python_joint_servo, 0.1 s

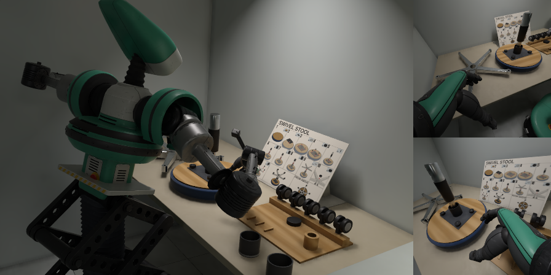R joints -11 63 8 133 74 -38 40, 438 -166 170, -3 70 -71, 100 5 0, 80, tips 15 -1 124, 24 94 126, 6 95 125, -10 40 66, -22 39 60. L joints 79 110 -79 88 147 -68 -45, 371 524 229, -15 -46 -87, -96 29 0, 96, tips 15 12 123, 21 -106 124, 4 -106 125, -12 -107 122, -28 -104 102. Torso joints 143. Base. Camera -778 -1106 761, 71 64 -29, 68 -73 5
right.servo_j([-0.184, 1.098, 0.132, 2.322, 1.285, -0.667, 0.702])
right.gripper.move(0.080)
right.move_thumb(0.015, -0.001, 0.124)
right.move_index(0.024, 0.094, 0.126)
right.move_middle(0.006, 0.095, 0.125)
right.move_ring(-0.010, 0.040, 0.066)
right.move_little(-0.022, 0.039, 0.060)
left.servo_j([1.374, 1.926, -1.384, 1.530, 2.565, -1.193, -0.792])
left.gripper.move(0.096)
left.move_thumb(0.015, 0.012, 0.123)
left.move_index(0.021, -0.106, 0.124)
left.move_middle(0.004, -0.106, 0.125)
left.move_ring(-0.012, -0.107, 0.122)
left.move_little(-0.028, -0.104, 0.102)
torso.move(0.143)
base.move(0.000, 0.000, 0.000)

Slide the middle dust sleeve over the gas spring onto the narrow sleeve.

right.servo_j([-0.463, 0.949, 0.479, 2.307, 1.598, -0.816, 0.302])
right.gripper.move(0.081)
right.move_thumb(0.015, -0.002, 0.124)
right.move_little(-0.021, 0.039, 0.060)
left.servo_j([1.374, 1.927, -1.386, 1.532, 2.564, -1.191, -0.792])
